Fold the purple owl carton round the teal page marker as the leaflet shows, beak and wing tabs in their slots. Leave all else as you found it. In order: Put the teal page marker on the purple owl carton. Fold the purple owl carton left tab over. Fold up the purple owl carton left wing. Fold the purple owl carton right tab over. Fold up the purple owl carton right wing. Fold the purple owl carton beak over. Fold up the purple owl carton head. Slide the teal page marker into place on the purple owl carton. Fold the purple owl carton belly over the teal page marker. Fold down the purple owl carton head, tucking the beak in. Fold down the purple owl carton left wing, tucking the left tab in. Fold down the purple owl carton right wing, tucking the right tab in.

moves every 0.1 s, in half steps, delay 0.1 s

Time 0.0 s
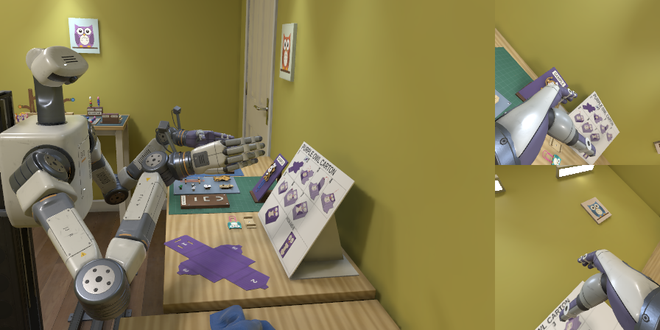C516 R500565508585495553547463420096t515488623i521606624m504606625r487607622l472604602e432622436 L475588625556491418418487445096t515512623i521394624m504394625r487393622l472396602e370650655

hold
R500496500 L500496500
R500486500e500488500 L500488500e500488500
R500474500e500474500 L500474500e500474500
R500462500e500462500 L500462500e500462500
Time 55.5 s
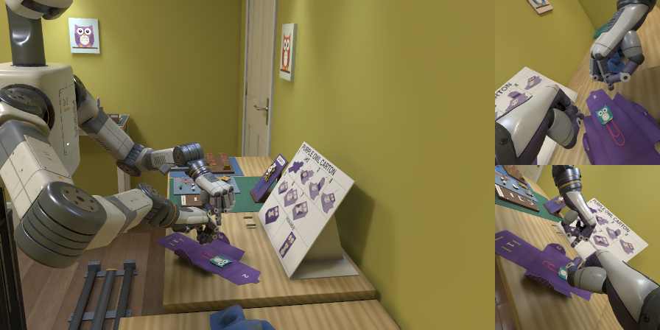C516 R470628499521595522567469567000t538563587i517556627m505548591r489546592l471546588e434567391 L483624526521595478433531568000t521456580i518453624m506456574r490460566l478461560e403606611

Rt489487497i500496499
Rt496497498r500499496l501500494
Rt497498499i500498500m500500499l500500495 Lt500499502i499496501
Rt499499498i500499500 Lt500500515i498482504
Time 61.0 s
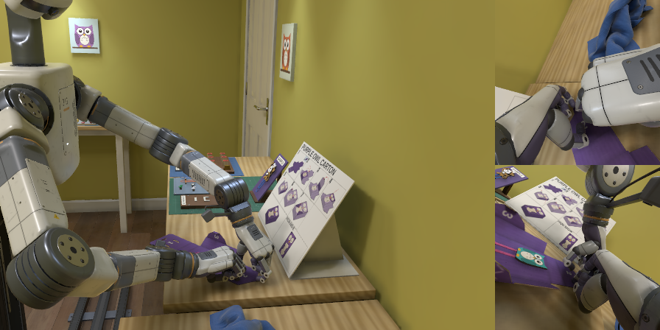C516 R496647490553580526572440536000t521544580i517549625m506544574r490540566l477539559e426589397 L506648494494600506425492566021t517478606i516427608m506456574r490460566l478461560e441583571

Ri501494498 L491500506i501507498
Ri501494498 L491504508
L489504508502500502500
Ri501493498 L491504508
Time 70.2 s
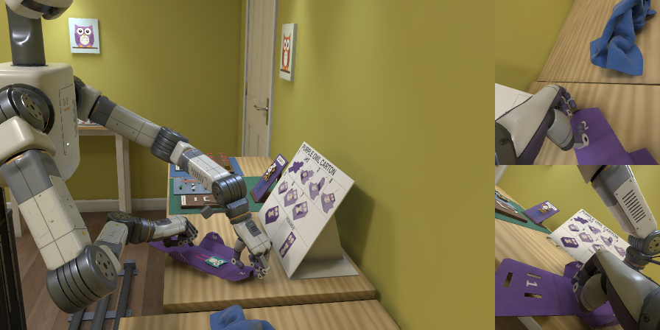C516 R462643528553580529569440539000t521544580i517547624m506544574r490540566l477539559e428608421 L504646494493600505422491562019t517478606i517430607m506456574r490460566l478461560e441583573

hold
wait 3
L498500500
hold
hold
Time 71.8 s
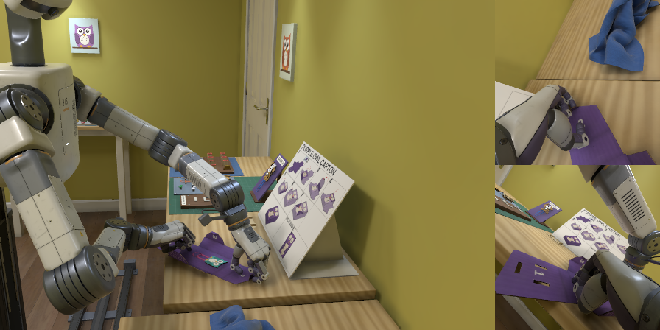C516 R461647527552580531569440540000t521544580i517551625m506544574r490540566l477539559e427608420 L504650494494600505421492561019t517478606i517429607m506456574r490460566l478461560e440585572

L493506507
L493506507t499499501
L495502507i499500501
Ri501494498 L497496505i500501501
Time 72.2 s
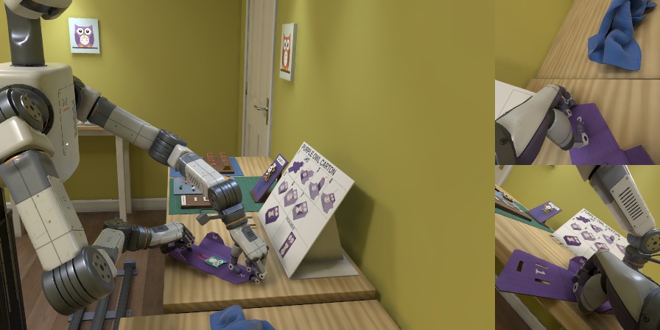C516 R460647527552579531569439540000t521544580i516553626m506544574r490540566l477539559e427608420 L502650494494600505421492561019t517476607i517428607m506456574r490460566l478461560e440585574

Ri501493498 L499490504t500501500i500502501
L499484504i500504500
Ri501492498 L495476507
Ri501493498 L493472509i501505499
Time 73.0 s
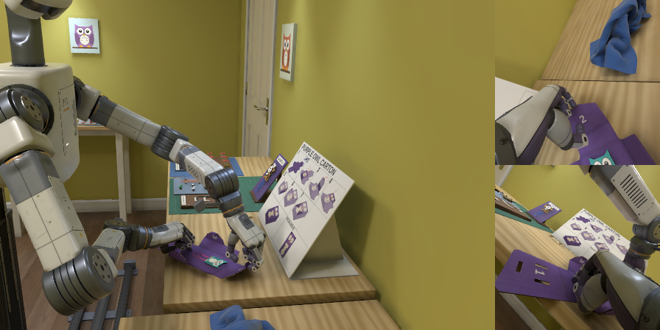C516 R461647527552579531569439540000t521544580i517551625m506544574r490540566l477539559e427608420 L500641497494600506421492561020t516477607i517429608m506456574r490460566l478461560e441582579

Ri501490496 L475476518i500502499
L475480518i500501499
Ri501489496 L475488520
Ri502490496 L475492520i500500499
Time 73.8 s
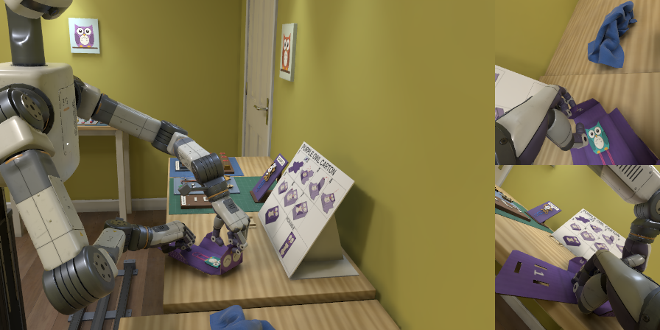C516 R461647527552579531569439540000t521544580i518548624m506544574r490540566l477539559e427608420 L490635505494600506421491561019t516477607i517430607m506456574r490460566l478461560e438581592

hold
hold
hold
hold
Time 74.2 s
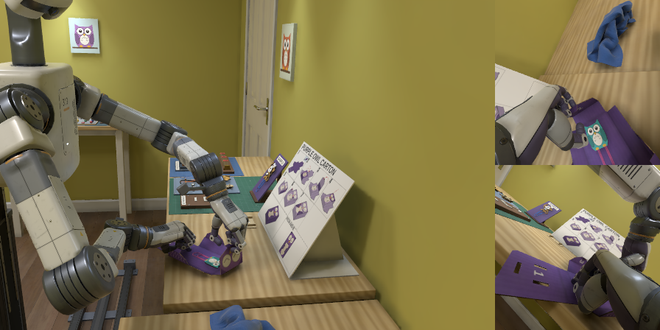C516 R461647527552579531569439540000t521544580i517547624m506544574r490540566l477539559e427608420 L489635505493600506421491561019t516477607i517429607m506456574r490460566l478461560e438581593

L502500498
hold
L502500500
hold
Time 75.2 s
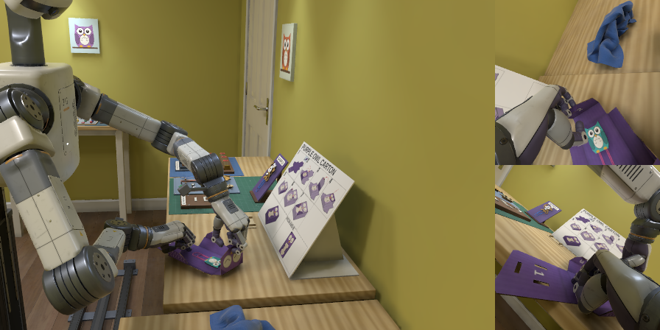C516 R461647527552579531569439540000t521544580i517548625m506544574r490540566l477539559e427608420 L490635504493600506421491561015t517473606i517429607m506456574r490460566l478461560e438581592

Ri501494498 L525516506
L526516508t500503500
L522514510t499502499i500503499m500500499r500500499l501500499
Ri501492497 L520512511t500499498i501505498m500500497r500500497l501500497
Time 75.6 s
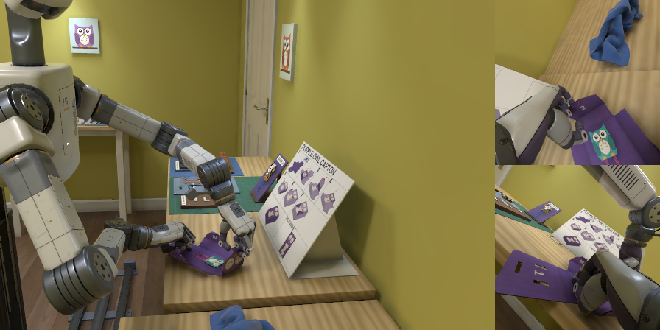C516 R461647527552579531569439540000t521544580i517549625m506544574r490540566l477539559e427608420 L495638505493600506421491561015t517473607i517429607m506456574r490460566l478461560e438582590

L518510511t500495498i501507498
Ri502490496 L511506504m500500497r500500497l501500497
L506502499t500495499i500505499m500500497r500500497l501500497
L504500497m500500497r500500497
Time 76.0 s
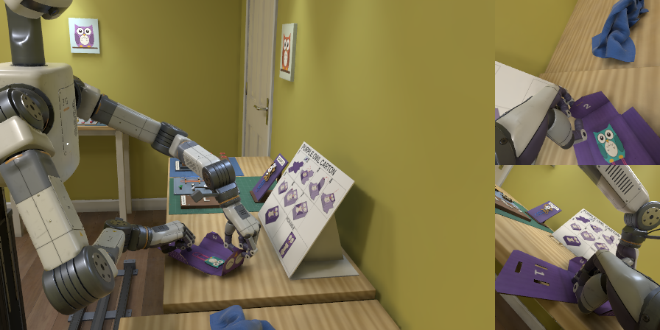C516 R461647527552579531569439540000t521544580i517550625m506544574r490540566l477539559e427608420 L497640506493600506421491561008t517469605i518435605m506456571r490460563l479461556e438582589

L506500497t500496500i500503500m500500497r500500497l500500498
Lt501497500i501503500m500500497r500500497l500500498
R498514498i501489496 L504502497t501497500i501504500m500500497l500500498
L504502497t501497499m500500497r500499497l500499498
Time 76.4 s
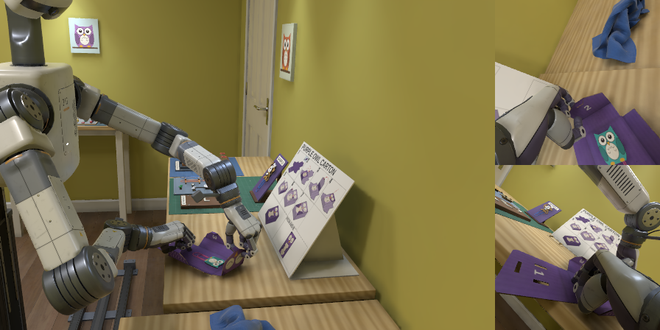C516 R461647527552579531569439540000t521544580i517550625m506544574r490540566l477539559e427608420 L498640506493600506421491561002t518465604i518439605m506456567r490460559l479461554e439582588

Ri502488496 L504502497t500497499i500504500m500500497
Ri502488495 L504502497t500497499l500499499
L504500497t500497500i500503500m500499498r499499499l500499499
Ri502488495 Lt500497500i500503500l500499499
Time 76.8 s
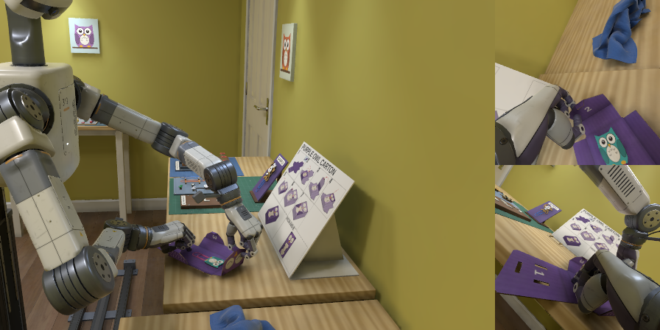C516 R461647527552579531569439540000t521544580i517549625m506544574r490540566l477539559e427608420 L499640505493600506421491561000t518461603i519443605m506456564r490459557l479460552e439582588

Lt500497499i500503499m500499499r500498499l500499499
Ri502487495 Lt500497499i501504499
Lt500497499
hold
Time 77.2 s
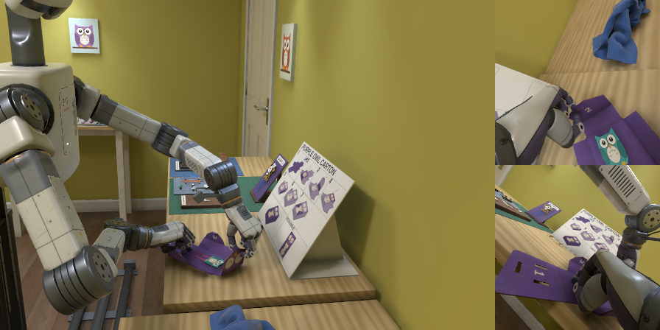C516 R461647527552579531569439540000t521544580i517549625m506544574r490540566l477539559e427608420 L499640505493600506421491561000t518459603i519445606m506455563r490458556l478459551e439582587

Lt500496499i500504499r499499500
hold
hold
Lt501496499i501505498
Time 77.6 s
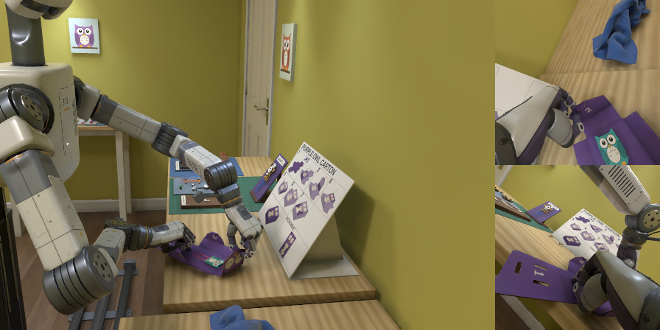C516 R461647527552579531569439540000t521544580i517548625m506544574r490540566l477539559e427608420 L499640505493600506421491561000t518459604i519445607m506455563r490457556l478459551e439582587

Lt501495498
hold
Li501506497
L499500504495500495500
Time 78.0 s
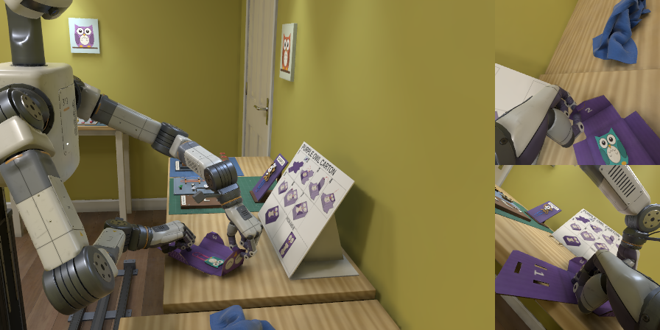C516 R461647527552579531569439540000t521544580i517548625m506544574r490540566l477539559e427608420 L499640505493600506421491561000t518458605i519445607m506455563r490457556l478459551e439582587

L493498507490502488500e485508533
L484496515485502482500e476514551
L479494518485502480500
L475496520487500482500
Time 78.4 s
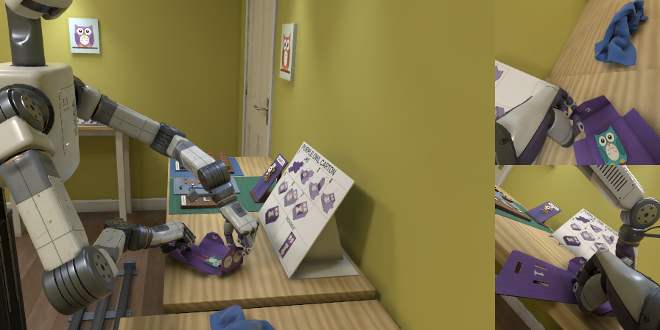C516 R461647527552579531569439540000t521544580i517548625m506544574r490540566l477539559e427608420 L497639507503600498422503562000t518459605i519445607m506455563r490457556l478459551e436583593

L477500520487500486500
L477500518488500488500
Ri502490495 L480496515490500488500
L480492515492500491500
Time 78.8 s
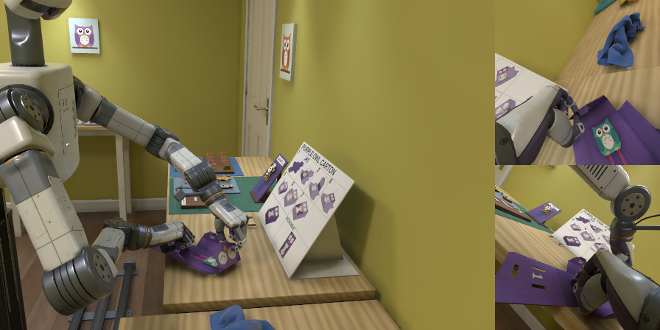C516 R460647527552579531569439540000t521544580i518545624m506544574r490540566l477539559e427608420 L493638510514598489423517561000t518459606i519445607m506455563r490457556l478459551e429588603

Ri502491496 L482492515
Ri501493497 L482494515500500500500
L484498515
Ri500493497 L486502514
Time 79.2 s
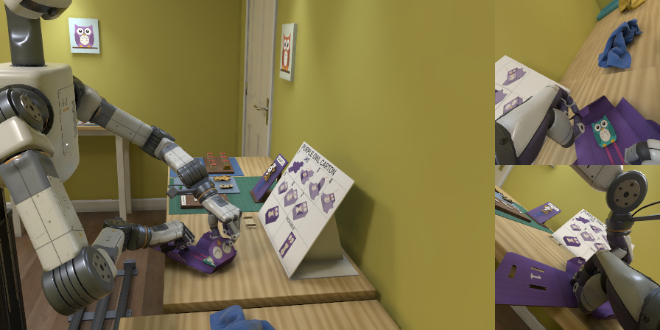C516 R460646527552579532569439540000t521544580i519544623m506544574r490540566l477539559e427608420 L489636513517598487424521561000t518460606i519445607m506455563r490457556l478459551e425590608

Ri501495498 L488504512
Ri501495498 L491504510
Ri500494497 L497504505
Ri500495498 Lt500492495i501506498
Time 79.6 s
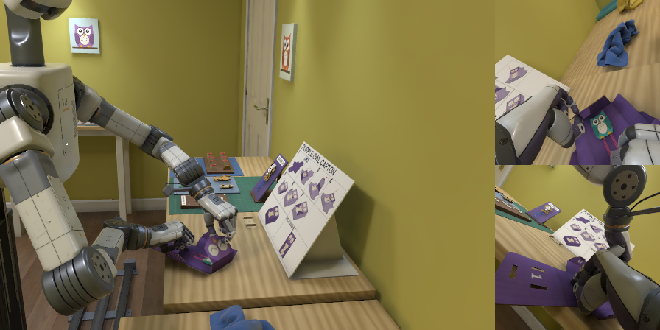C516 R460646527552579532569439540000t521544580i518545624m506544574r490540566l477539559e427608420 L486636515517598487424521561000t518461607i519445607m506455563r490457556l478459551e423590610

Ri500496498
hold
Lt501494496i501504498
Ri500497499 L506504499t500498499i500502500
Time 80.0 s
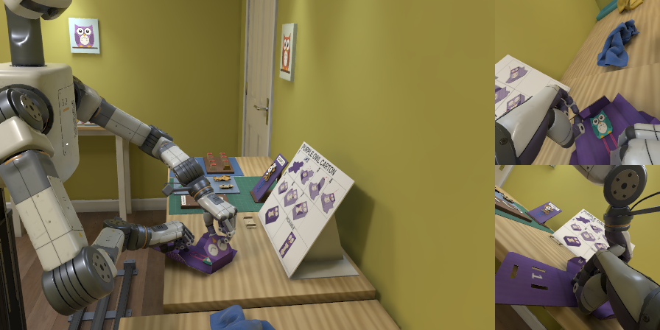C516 R460647527552579532569439540000t521544580i518545623m506544574r490540566l477539559e427608420 L486635515517598487423521561000t518461607i519445607m506455563r490457556l478459551e422590611

Ri500498499 L511502494t500501500i500499500
L518500487503500506500t500503500i500497500
Ri500497499 L527496481508500511500t500505500i499495500
Ri500499499 L534496476510500512500t499515500i498484500m500501505r500502503l500501504
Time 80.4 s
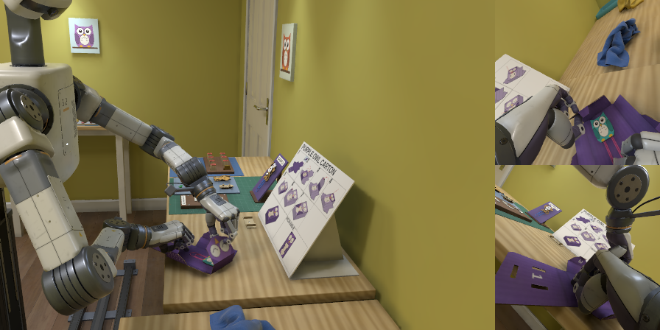C516 R460647527552579531569439540000t521544580i518545623m506544574r490540566l477539559e427608420 L488635513515598488423519561000t518463607i519443607m506455563r490457556l478459551e424589609

Ri500498499 L536500474511500514500i498487500m500501506r500501503l500501503
L534504476511500514500i499491500m500500506r500502506l501502506e543472452
L531504479510500512500m500500506r500501503l501500503
L524500484510500509500m500500505r500500502l500500503
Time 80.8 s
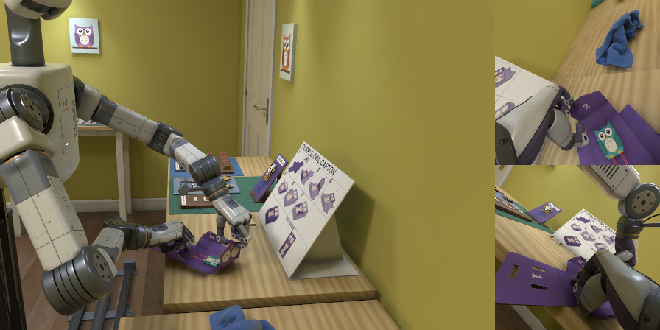C516 R460647527552579531569439540000t521544580i518545623m506544574r490540566l477539559e427608420 L494635509505600496422506562019t517477607i517429607m506456569r490459561l478460555e433584600

L516494489507500507500m500501504r500500502l500500502
L510482496503500506500
R506514497i500499499 L506472497m500500501r500500502
R508506499 L502468500r500500502l501500501
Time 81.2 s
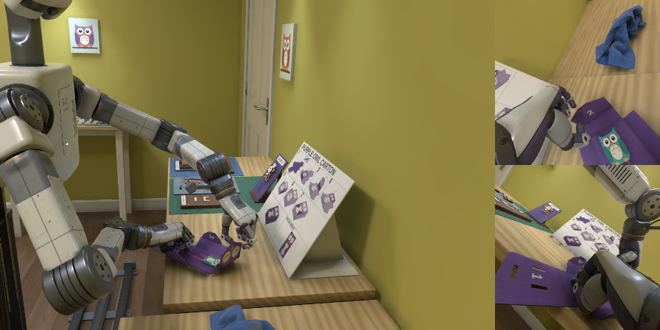C516 R460647527552579531569439540000t521544580i518545623m506544574r490540566l477539559e427608420 L497633507500600500422500562019t517477607i517429607m506457573r490459563l478460558e437581595

R512496502i499500499 L499472504l501500501
R511486502 L485482521
R506476501i499502500 L466494538500500498500r500501501l500500501
R500464500i499501500e512490498 L443500558
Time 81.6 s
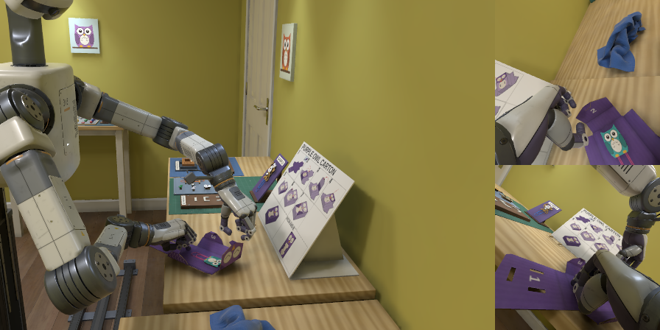C516 R462645527551580531569440540000t521543581i518544623m506544574r490540566l477539559e428607420 L495628509500600500422500562019t517477607i517429607m506456574r490459565l479461559e437578597

R500458498i500501500e513486496 L429500573497500496500r500501501
R507452493502502500500e512484490 L424502580
R519452481504502501500e510478478 L424504578498500498500
R536468463509504503500e505470461 L419504574498500498500
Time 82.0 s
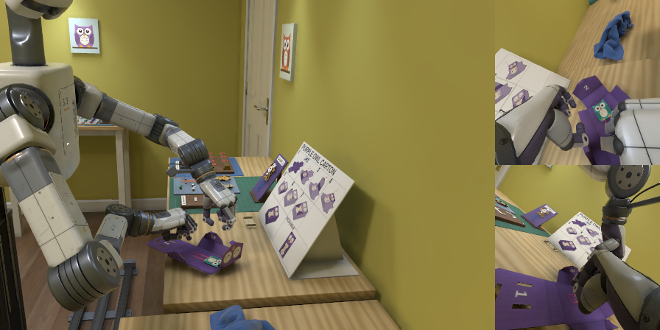C516 R463636526552580531570440539000t521543581i518544623m506544574r490540566l477539559e430605419 L481628524503600499422503562019t517477607i517429607m506456574r490460566l478461560e427580613

R551486451513506504500e500466451 L414502569498500498500
R566498456513506504500e501468459 L407502562498500498500
R572502470513506504500e506474475 L404502559
R572510482511506502500e508482488 L406502556498500498500
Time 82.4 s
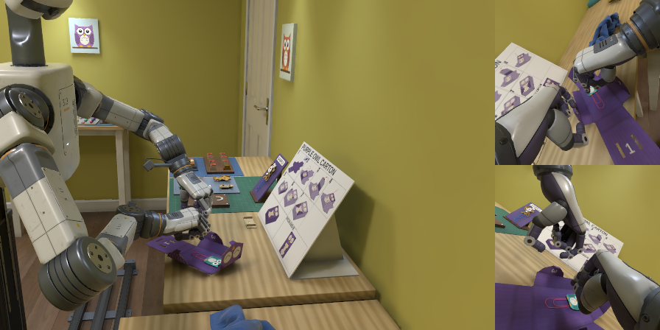C516 R474633518551579535573439532000t521543581i518544623m506544574r490540566l477539559e431598411 L463628538505600497422506562019t517477607i517429607m506456574r490460566l478461560e411579630

R565520487509504503500 L410506554
R541534491 L421518546
R517542495502502502500 L437530535498500500500
R502540500 L465538520
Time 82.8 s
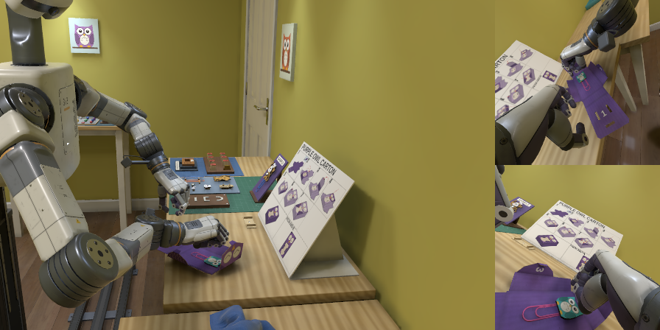C516 R484638516550578538574439527000t521543581i518544623m506544574r490540566l477539559e432596410 L445630548506600496422507562019t517477607i517429607m506456574r490460566l478461560e393575641

R500528500 L487538508
R500516500 L500526502
hold
L502502500
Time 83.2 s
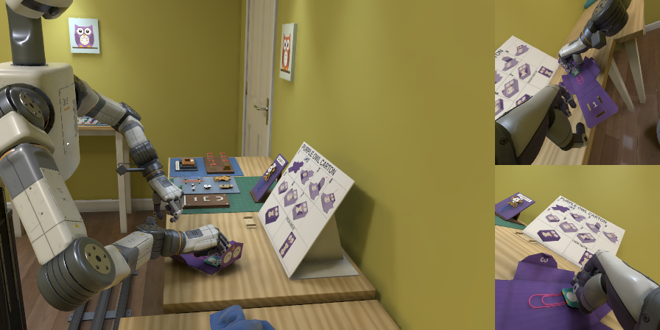C516 R485643515550578538575439526000t521543581i518544623m506544574r490540566l477539559e430599411 L442637550506600495422508562019t517477607i517429607m506456574r490460566l478461560e387576643

hold
hold
R500512500
R500522500
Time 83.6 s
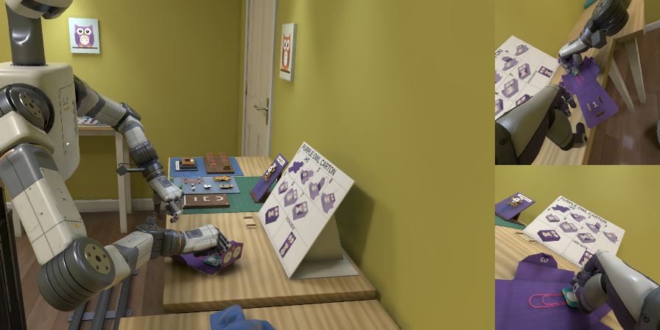C516 R485643516550578538575439526000t521543581i518544623m506544574r490540566l477539559e430599411 L443637550506600495422508562019t517477607i517429607m506456574r490460566l478461560e387576642

R500526500e499506506
R504522499e503504506 L502500500
R512516502 L512500502
R525516504i500501501 L527500506e516492499
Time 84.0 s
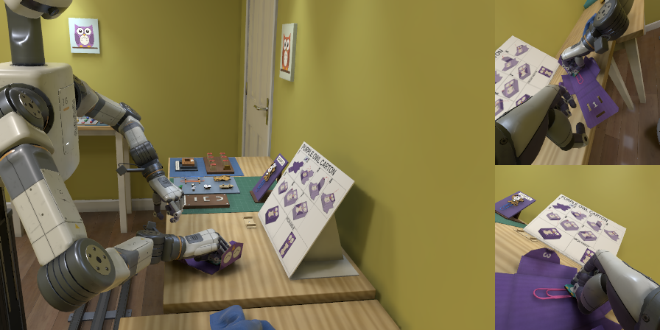C516 R485646516551577539574438526000t521543580i518546624m506544574r490540566l477539559e430600412 L443637550506600495422508562019t517477607i517429607m506456574r490460566l478461560e387576642

R535510504 L536500506
R535510502i499503501 L533500505
R523510502i499504501 L521502503500500500500
R510508500i499502501
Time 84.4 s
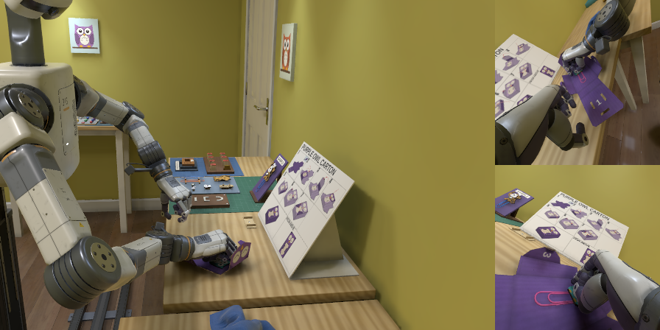C516 R491647517550577539574438526000t521544580i517548624m506544574r490540566l477539559e432600414 L449637551506600495422508562019t517477607i517429607m506456574r490460566l478461560e390575642

R504500499 L500508500
R502492498i499500500 L498516500
R502482498 L498524500
R500472500i500499500 L498526500
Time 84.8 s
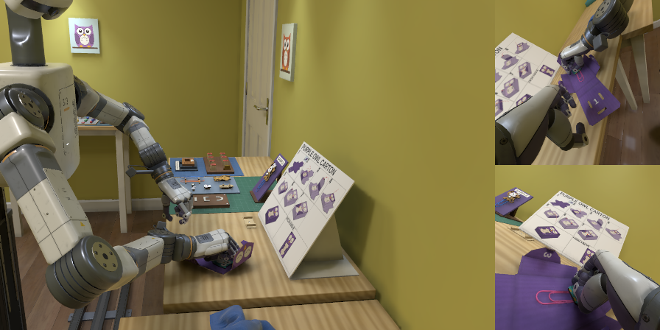C516 R491646517550578538575439526000t521544580i517550625m506544574r490540566l477539559e432600414 L449639551506600495422508562019t517477607i517429607m506456574r490460566l478461560e391576642

R500458500i500498499e512482490 L496526499
R500452500e514478489 L498524498
R500474502i500499500e508488497 L498520498
R498506502e499502504 L500518500
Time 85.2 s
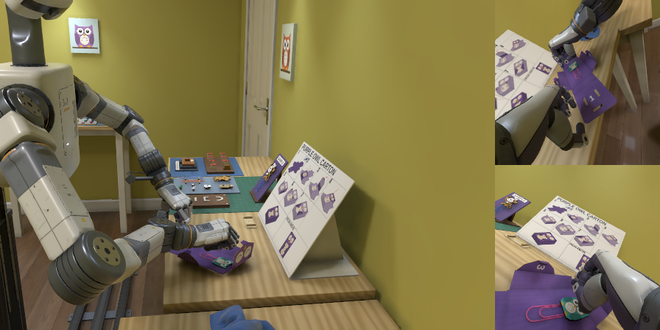C516 R491638517550578538574439526000t521544580i518546624m506544574r490540566l477539559e434596412 L449644551506600495422508562019t517477607i517429607m506456574r490460566l478461560e390578641

R498530502e493512507 L500514502
R500534500e493514507 L500512500
R500524500
hold
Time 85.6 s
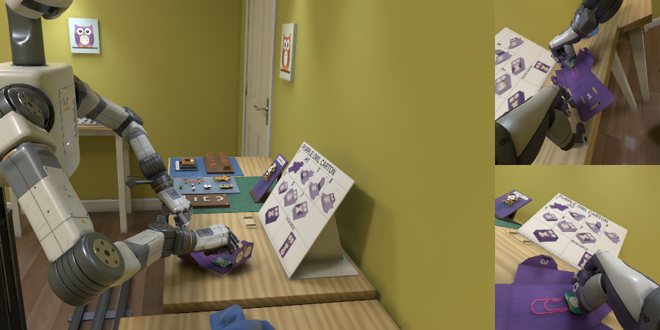C516 R491643517550578538575439526000t521544580i517548624m506544574r490540566l477539559e433598413 L448647551506600495422508562019t517477607i517429607m506456574r490460566l478461560e390580640

hold
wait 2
R502500502500492498500 L492502491500494500500
R502502502500486498500 L485506482500488500500
R502508500500488500500 L487510484500490500500
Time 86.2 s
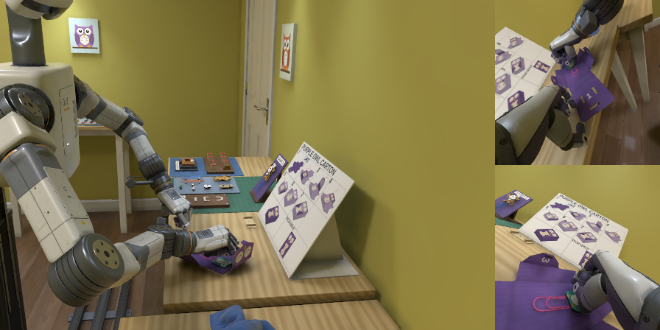C516 R491643517550577539574439528000t521544580i517548624m506544574r490540566l477539559e433598413 L448647550506600495421508561019t517477607i517429607m506456574r490460566l478461560e389581640

R500512500 L495514493
R500516500 L500514500
R498518498 L502512502
R495518497 L502508500
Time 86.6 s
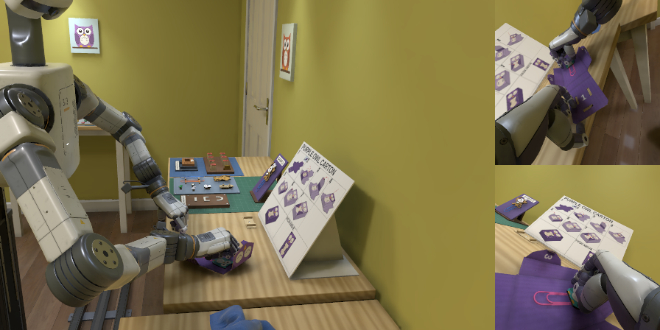C516 R491646517548577542572439532000t521544580i517548624m506544574r490540566l477539559e433598412 L446649548506600496418508557019t517477607i517429607m506456574r490460566l478461560e389584638

R495516495 L504506497
R497514496500500500500 L507506495
L511506494
L511506496
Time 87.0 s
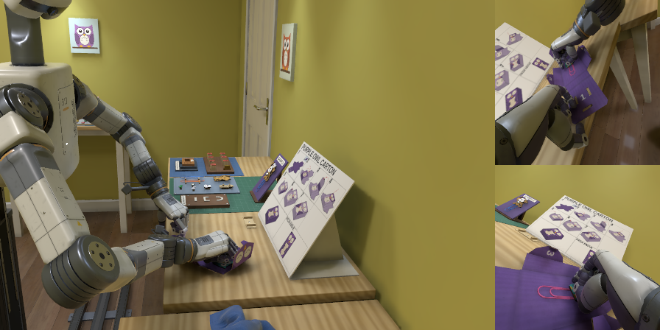C516 R490647517548577542572438531000t521544580i517551626m506544574r490540566l477539559e432599412 L447650548507600496418508557019t517477606i517429607m506456574r490460566l478461560e389585637

L510504496
L506498499
Ri501496499 L504488499
Ri501495499 L506478499t500499500
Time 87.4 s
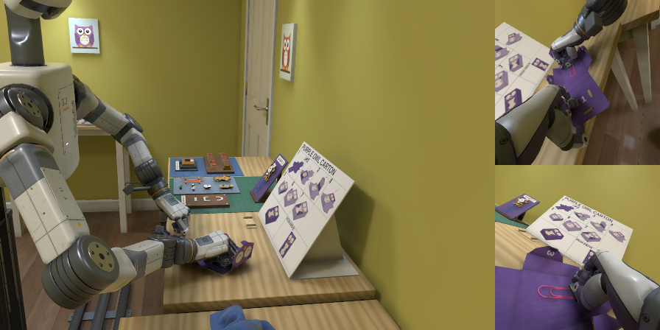C516 R490647517548577542572438531000t521545580i517551626m506544574r490540566l477539559e432599412 L448650547506600496418508557020t517478607i517429607m506456574r490460566l478461560e390585637

Ri501494498 L508470497
Ri501493498 L509464494
R500512498i501494498 L515458491e520484501
Ri501493498 L520454486e530484497
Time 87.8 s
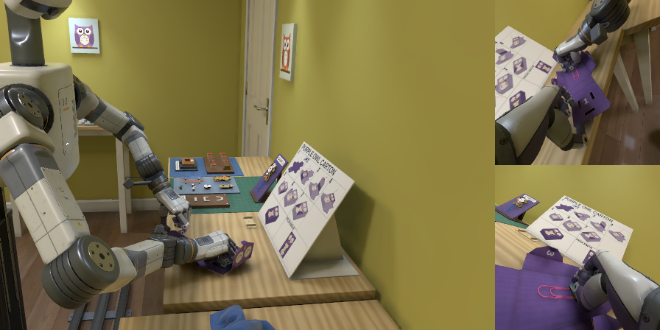C516 R491647517548577542572438531000t521545580i517551626m506544574r490540566l477539559e432599412 L449644547507600495418508557021t517479607i517429607m506456574r490460566l478461560e391584638

Rt499499501i501493498 L527452481t499497498e535488492
Ri501493497 L535454478e540492487
Ri501492497 L538456475500500500500e544494482
L542464473t500497499e547496478
